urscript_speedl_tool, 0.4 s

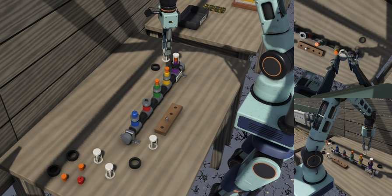R 77 789 1251, -1 100 1, -22 -1 98, 28. Base. Camera 1004, -1 65 76, 100 1 0

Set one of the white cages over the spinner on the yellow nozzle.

speedl(in_tool([0.009, -0.074, 0.019, 0.00, 0.00, 0.00]), a=5)
rq_move(208)
set_base([0.000, 0.000, 0.000])
